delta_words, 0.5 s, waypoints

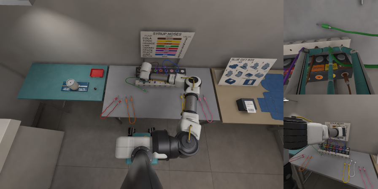R 19 1082 586, -4 99 15, -80 -12 58, 11, tips 0 -12 199, 11 6 199, -10 6 199. Base. Head 0 68. Camera 1168, 0 93 37, 100 0 0

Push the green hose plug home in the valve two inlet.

R right 1 close 11t500507498i489494496m511494496 B500500500
